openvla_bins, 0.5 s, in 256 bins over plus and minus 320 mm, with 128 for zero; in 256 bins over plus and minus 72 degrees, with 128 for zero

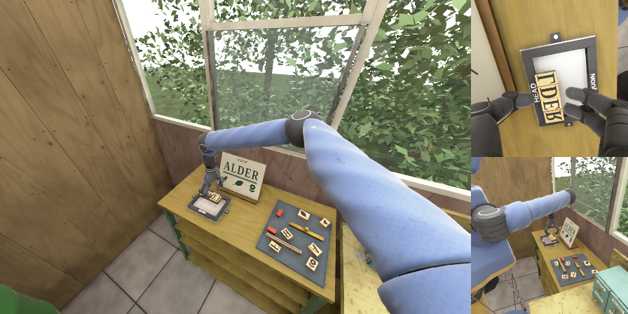R -133 214 960, -1 81 58, -67 43 -61, 49, tips 0 -36 160, 15 36 161, -15 36 161. Camera 1664, 0 -81 -58

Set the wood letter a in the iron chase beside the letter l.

176 145 104 129 165 154 82 128 128 128 128 128 128 128 128 128
